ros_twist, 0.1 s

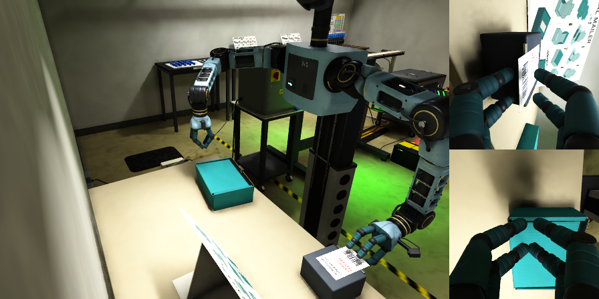R 486 -126 160, 1 0 -100, -100 -1 -1, 6, tips 19 -4 129, 19 19 129, -19 13 129, -19 -1 129. L 226 525 79, 95 6 -32, 32 1 95, 23, tips 18 20 131, 19 -20 131, -19 -20 131, -19 20 131. Base. Camera 748 928 689, -29 -84 -46, -94 33 -1

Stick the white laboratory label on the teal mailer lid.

right_twist: {linear: {x: 0.000, y: 0.000, z: 0.000}, angular: {x: 0.00, y: 0.00, z: 0.00}}
right_gripper: {position: 0.006}
right_thumb: {thumb_x: 0.000, thumb_y: 0.000, thumb_z: 0.000}
right_index: {index_x: 0.000, index_y: -0.015, index_z: 0.009}
right_middle: {middle_x: 0.000, middle_y: -0.011, middle_z: 0.009}
right_ring: {ring_x: 0.000, ring_y: 0.000, ring_z: 0.000}
left_twist: {linear: {x: 0.000, y: 0.000, z: 0.000}, angular: {x: 0.00, y: 0.00, z: 0.00}}
left_gripper: {position: 0.013}
left_thumb: {thumb_x: 0.000, thumb_y: 0.000, thumb_z: 0.000}
left_index: {index_x: 0.000, index_y: 0.000, index_z: 0.000}
left_middle: {middle_x: 0.000, middle_y: 0.000, middle_z: 0.000}
left_ring: {ring_x: 0.000, ring_y: 0.000, ring_z: 0.000}
cmd_vel: {linear: {x: 0.000, y: 0.000}, angular: {z: 0.00}}
